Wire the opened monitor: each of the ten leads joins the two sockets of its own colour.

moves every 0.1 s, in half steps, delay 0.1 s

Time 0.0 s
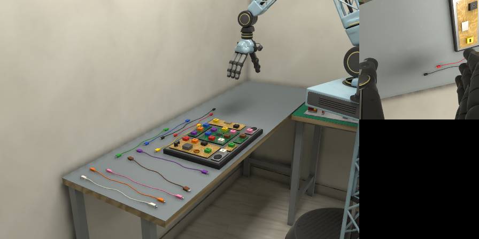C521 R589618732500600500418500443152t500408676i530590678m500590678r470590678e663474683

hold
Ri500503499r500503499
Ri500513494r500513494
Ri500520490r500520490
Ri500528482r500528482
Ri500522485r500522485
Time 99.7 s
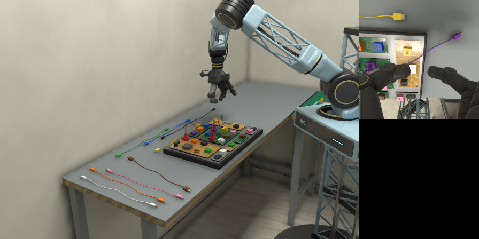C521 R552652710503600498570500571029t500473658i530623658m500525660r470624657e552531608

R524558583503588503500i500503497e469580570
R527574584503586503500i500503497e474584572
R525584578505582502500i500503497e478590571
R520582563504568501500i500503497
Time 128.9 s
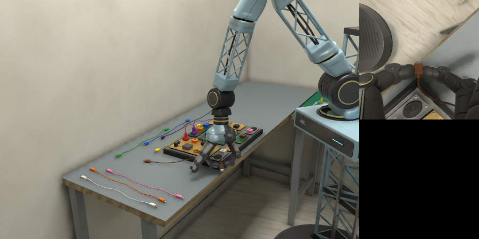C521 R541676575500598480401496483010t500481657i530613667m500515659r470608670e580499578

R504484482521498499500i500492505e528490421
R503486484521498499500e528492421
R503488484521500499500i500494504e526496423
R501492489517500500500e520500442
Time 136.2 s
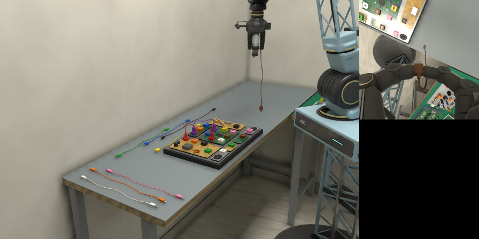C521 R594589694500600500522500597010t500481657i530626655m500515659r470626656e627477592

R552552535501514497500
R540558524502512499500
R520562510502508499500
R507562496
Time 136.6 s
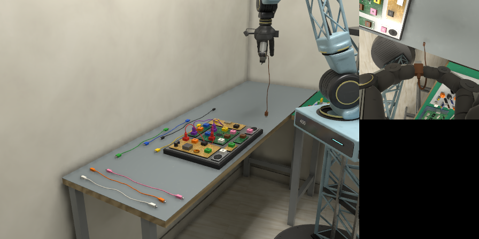C521 R605600702500600499532500595010t500481657i530626655m500515659r470626656e616481598

R487562479502496499500
R471560466502488499500
R456554452502478499500
R444548441500470500500
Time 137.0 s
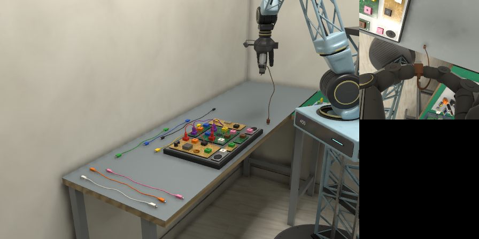C521 R603615697501600500528500596010t500481657i530626655m500515659r470626656e611483599

R434544430499462498500
R425540424501454496500
R419538418502448493500
R418540416502444489500e476506460
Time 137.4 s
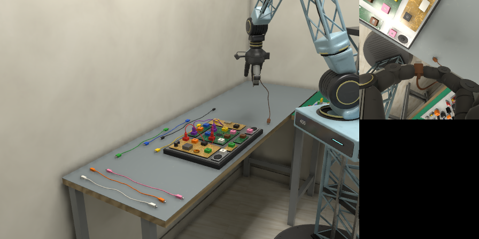C521 R590623684502600501503499600010t500481657i530626655m500515659r470626656e611482595

R421544417506440485500
R422550421507438483500
R430556427509440484500
R435562434509444484500
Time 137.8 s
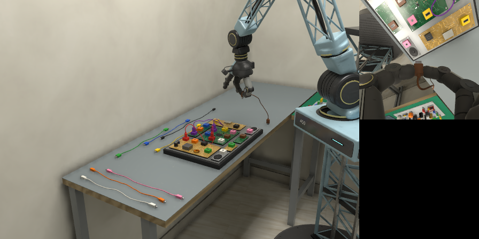C521 R572634665513599509454498589010t500481657i530626655m500515659r470626656e601486584

R444564441512450485500
R451562449513458487500
R460558457514468491500
R467556465514474491500
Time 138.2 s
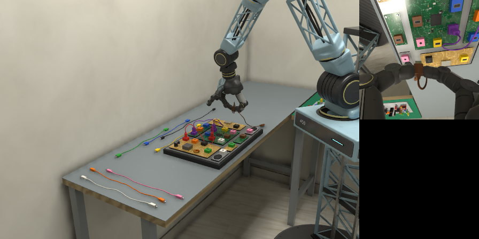C521 R562646655518596522429497570010t500481657i530626655m500515659r470626656e590492575

R474552473512482492500
R480546479509488495500
R487540486504492499500
R494532494
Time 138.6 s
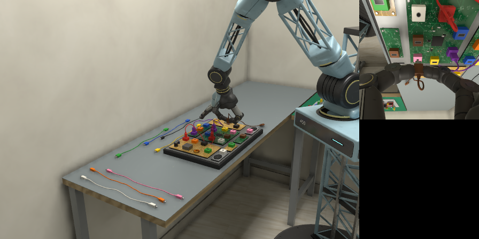C521 R556658648520592533418496558010t500481657i530626655m500515659r470626656e577503564

R497524497
R499514498
R502506499
R500502500
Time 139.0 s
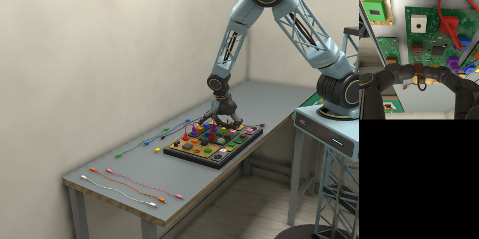C521 R555663648519592533418496557010t500481657i530626655m500515659r470626656e575505565

hold
hold
hold
R502504499
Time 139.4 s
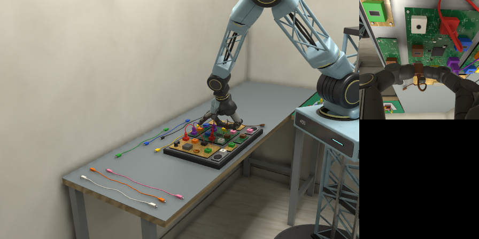C521 R555663648519592533418496557010t500481657i530626655m500515659r470626656e575505565

R503510497
R504516494
R504520494498500501500
R505520496
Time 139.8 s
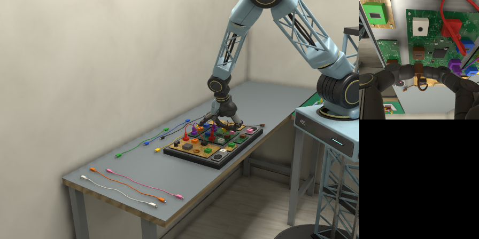C521 R556665647519592533418496557010t500481657i530626655m500515659r470626656e573506565

R504516499
R501512497
R500508500
hold
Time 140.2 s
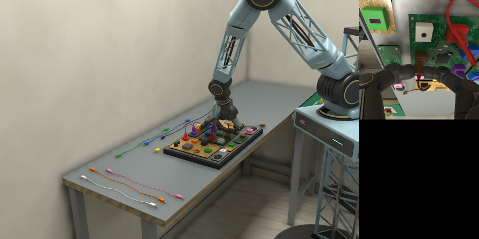C521 R556668646519593532418496557010t500482657i530626655m500515659r470626656e571507566

hold
hold
hold
R499500503
R499498503
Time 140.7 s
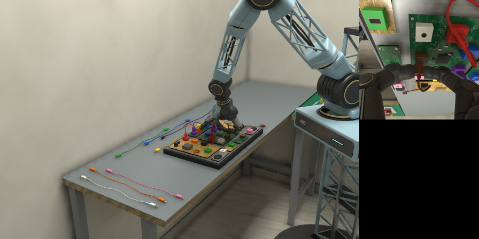C521 R556668646519593532418497557010t500482657i530626655m500515659r470626656e571507567

R496498506
R495498504
R497502503
R499508503
